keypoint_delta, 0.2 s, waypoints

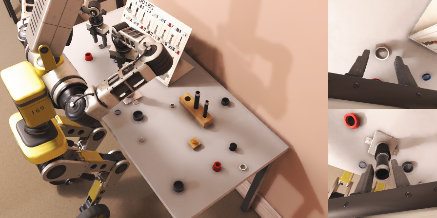R -163 1019 1019, 0 100 0, 95 0 -30, 37. L -334 1153 1358, 0 100 0, 84 1 -54, 52. Base. Camera 1186, 0 78 62, 100 0 0

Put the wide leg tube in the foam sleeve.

R500501500496500502504500499 L499516501
